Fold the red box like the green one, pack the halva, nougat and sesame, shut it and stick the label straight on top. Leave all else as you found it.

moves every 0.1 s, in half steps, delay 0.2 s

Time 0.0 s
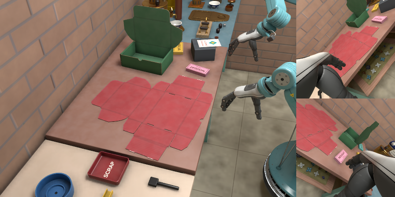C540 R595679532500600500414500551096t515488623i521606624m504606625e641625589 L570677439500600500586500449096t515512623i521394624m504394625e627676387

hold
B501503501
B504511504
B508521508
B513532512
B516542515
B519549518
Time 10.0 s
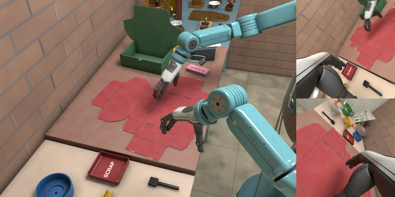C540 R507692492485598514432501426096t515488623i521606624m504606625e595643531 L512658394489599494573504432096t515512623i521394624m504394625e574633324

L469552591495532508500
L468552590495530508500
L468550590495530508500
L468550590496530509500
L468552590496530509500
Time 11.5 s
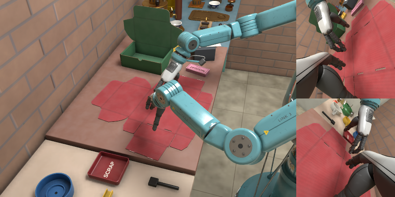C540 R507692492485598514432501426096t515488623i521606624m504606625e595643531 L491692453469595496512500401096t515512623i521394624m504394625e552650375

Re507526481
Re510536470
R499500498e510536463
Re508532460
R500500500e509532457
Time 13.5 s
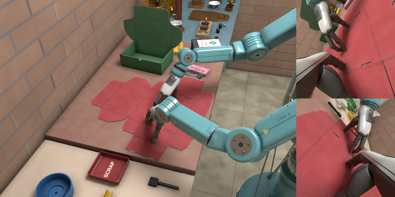C540 R506710493485598514432500426096t515488623i521606624m504606625e598656512 L490710453468595496513500401096t515512623i521394624m504394625e555654380

R501514502
Li502500500
hold
Rm501501501 Lt502499500
R501512502m501502501 L499510498i503500500
R512512497502498496500i501501500 L515510493496498498500
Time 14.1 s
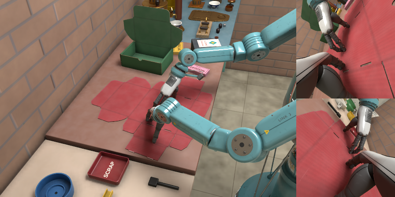C540 R506710493483598513432499426096t515487623i521605624m503606625e598656512 L490710454468595498512502401096t514513623i520394624m504394625e555655381

R533512489502494496500t501501500m502502500 L539510483496494498500t502499501
R551512480502492496500 L562510474497490499500
R558512476502490496500 L571510471497488499500
R556512477502488496500t502500501e541524517 L571510471498490497500i503502501
R555512478501488495500e536516527 L569510472498490497500
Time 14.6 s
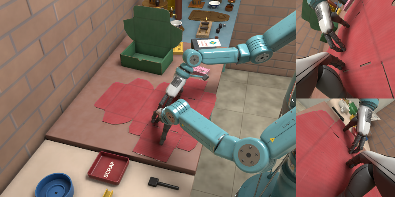C540 R513710490482598513435498424096t514488623i521606624m504608625e603660514 L498710450468595496517502402096t514513623i521393623m504394625e559658374

R557512479501488495500t503501501e533512534 L569510472496490498500t503499501i503503501
R557512479501490495500m500499501e535510530 L572512472496490498500
R558512476502490496500 L571512471496490498500
R558512476502488496500 L571512471498488497500
R557512479501488495500m500498500 L572512472498488497500i502504501
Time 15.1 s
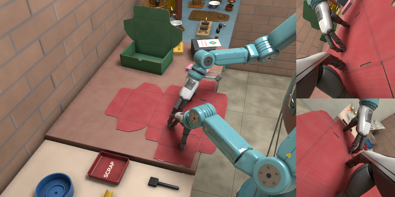C540 R524710485481598512442499419096t515488623i521605624m505608625e613665520 L514710444469595493525502403096t515512623i521393624m504394625e570664362

R556512480501490495500i501502499 L572512472496490498500
R545512482502492496500m501497500 L556512477496492498500t504498501i501506502
R527512491t502502501 L531512486i501508502
Rm500497501 L510510494496498498500i501509503
Ri502503499m500497501 Li501512503
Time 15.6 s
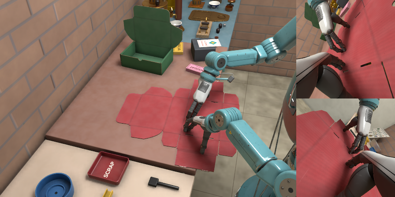C540 R537710479480598510450499414096t515487623i521604625m504608625e622668523 L530710438470595491534502406096t514513623i521393623m504394625e582667354

Ri502504499 Lt504497501
R501512502 L498512497i501514504
R496512505502506496500t503503501 L486512499496504498500i501514504
R491512508502510496500m500496501 L475514501496508498500i501514503
R491512508502508496500 L477514500495508499500i500512502
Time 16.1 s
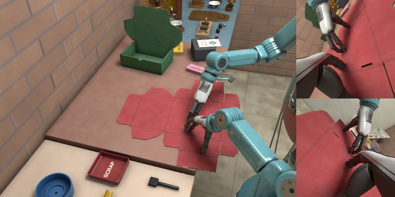C540 R538710479480598510450499413096t515487623i522606624m505608625e623668523 L531710438470595492534503406096t516513623i522397625m504394625e583667354

R496512505i500501500m499495501 Lt501496501i500511502
Rt501502500 Lt500496501i500511502
Ri499500500 Li500512503
Rt501501500 Lt499497500i500511502
Rm500494501 Lt499496501i500510502
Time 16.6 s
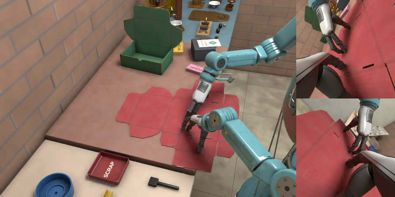C540 R537710479481598511447499415096t516488623i522607624m504608625e622668522 L528709439469595494529503404096t517512623i521400626m504394625e579666354

Ri500499500 Li500509501
Rt501503500 L500514493495498499500t499491503i500508502m500502500
L522496489500502507500t499485502i500508500m500507500
R501514506t501504501 L551472488508506521500t499483501i500511500m500512500
R501516506t501506502i499499501m500494502 L578466497515508528500m500512500
L590474509517508532500t500492499i500507499m500512500
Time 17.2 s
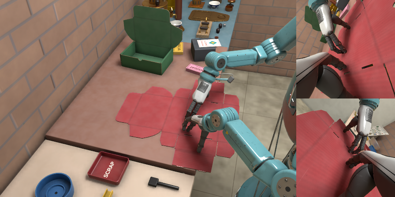C540 R537710479481598511447499415096t516488622i522607623m504607625e622668522 L529709438467594494529504404091t514506624i520404627m504397625e581666353

R503518505t501505501i499498501 L594486515517508532500i500502499m500510500
R503520505 L593492518520510532500i500503500m500505500
R503522505 L593496518520510532500t500495500i500502500m500501500
L593498518520510532500t500499500i500502500m500502500
R503524505 L593498518517508532500
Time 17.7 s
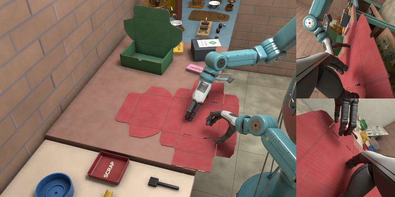C540 R537710479481598511446499416096t515488622i521606624m504607625e622668522 L551703441443582511518525405062t515491624i521414625m504414625e605668344

R503526505 L593500518517508532500t500502500
L579520515517510532500
R503528505 L567544510517510532500e660454620
Rm502495501 L539562507514508527500e592480615
R503530505m502495501 L501566509511504519500e513516579
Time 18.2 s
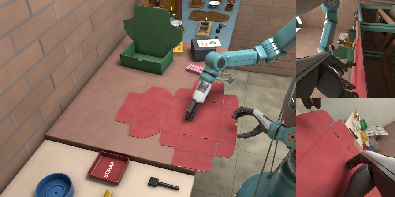C540 R537710479481598511446499416096t515488622i521606624m503606625e622668522 L574702445425559528500544410059t515490624i521416625m504415625e647662353

R503532505 L457552514506504510500e456542532
L430524519e435548505
Ri500499500 L442484517
L473448509i501500500
Ri501499500 L495436503
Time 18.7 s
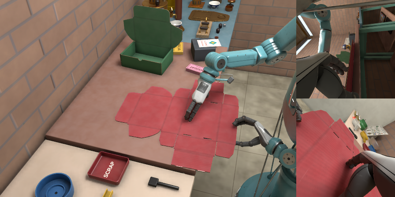C540 R536710479480597511446499416096t515487622i521606624m503606625e622668522 L572715448418545536489550414060t515491624i521416625m504416625e651665370

Rm502496502 L497444502
Ri501501500 L486448504500502496500
L475444508501506490500t497498500
Rt503505501m502496501 L458444512500510484500t495496500
R506534506 L444450516497512480500t493494500
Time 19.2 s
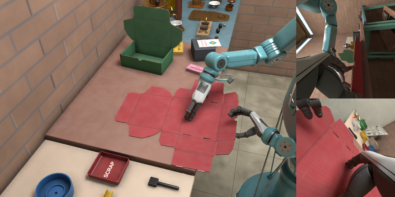C540 R536710479480597511446498416096t515487622i521604625m504606625e622669522 L568704450419546536490550414062t518493624i521416625m504416625e647665361

R506534506501500495500t503505501 L432472516499514479500t492492500
L428494516504514479500t492491500
Rm504496502 L431512514506514480500t492490500
L443520511506512482500
L462520507504508488500t496492500
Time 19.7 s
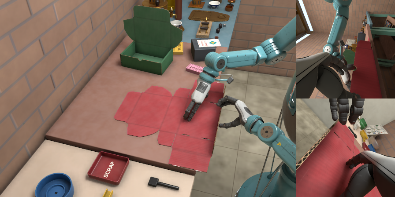C540 R536710479480597512445499416096t515488622i521606624m503606625e622669522 L555693453432559544490552415063t516494624i521416625m504416625e608668344

L477516505503506493500t498495500
L485512502502504496500
Rm505495501 L491508501t501499500
L517494501498496508500t501506500i500494500m500495500
L550476498492488521500t502515500i500489500m500489500
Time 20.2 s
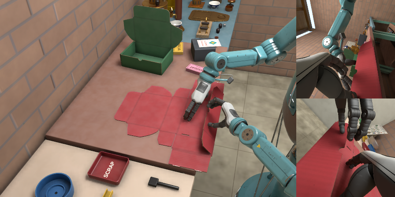C540 R536710479480597512445499417096t515488622i521606624m503607626e622669522 L548696455442563551490556418055t511486624i521416625m504416625e595666344

L577484492492482529500t503523499i500485500m500484500
Ri501498501 L588508491495480531500t503526496i499488500m500483500
L568522492497486523500i499492499
L532516495497494511500t501506499i500495499
Rm504495501 Lt500499501
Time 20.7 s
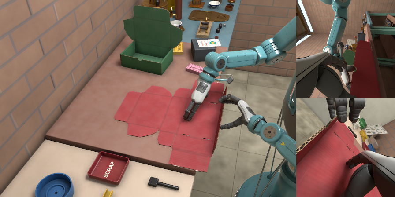C540 R536710479480597512445499417096t515488622i521606624m504607625e622669522 L559693454429556543490552415087t514504624i522402626m504402626e623669348

hold
Rt503505501 Lt500497501i500498499
hold
Ri500498501
L497502502
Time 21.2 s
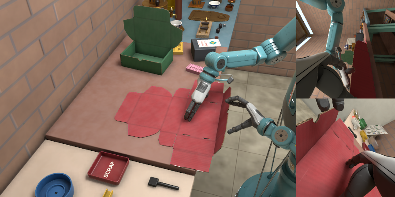C540 R536710479480597511445499416096t515487622i522606624m505606625e622669522 L565695452423550539489550414096t515513623i521395625m504394626e634668352

Rm503495502
Ri499499501
hold
hold
hold
Rm502495502
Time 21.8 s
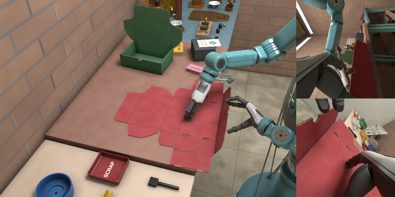C540 R536710479480597511445498416096t515488622i521606624m505606625e622669522 L565695453423550539489550414096t515512623i521398625m504394626e634668352

hold
R510528505t502513504i500491502m501495501 L497496502499498498500
R510498508492502498500t501518503i500486502m500491500 L498476501498496492500
R507466515483506503500t501520503i500483502m500488500 L498456501497494483500
R496444533477508509500t502516501i500487500m499489499 L488448503492492472500
R489440551477508512500t500510500i500490500m500489500 L472454503491490466500
R486456569477508512500t500501500i500497500m500488500 L450470507489490462500
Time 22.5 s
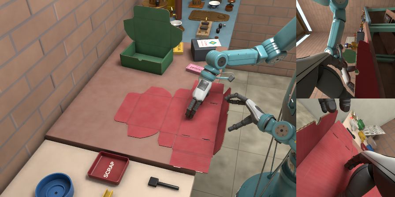C540 R537708480480598507444494418079t515501625i521593626m504598626e624669524 L565691453425555536494549413096t515512623i521398625m504394625e628668349

R484470580477508512500t500502500i500496500m500495500 L435484512489490462500
R483478583476510510500t500502500m500495500 L428494513489490462500
R483480583477510509500t500503500i500497500m500499500 L430502512490490461500
R485480582478508511500t500499500m500498500 L445524510490490461500
R485480582478508511500t500501500i500498500 L462546507489490462500
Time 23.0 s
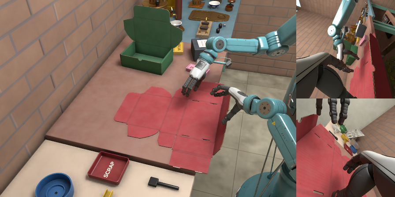C540 R533696497469595488440471426060t515510625i521583626m504585625e630666534 L552685455444579524517539410096t515512623i521398626m504394625e599671352

R485482582477510512500t500507499i500495499m500497499 L477562505490490464500e468498524
R484488580477510512500t500501500i500499500m500499500 L482566502490490464500
R484514566478508511500i500502500 L484568500491490466500
R483542545478508511500 L487568501493490469500
R486564523478510511500 L493566500496494482500
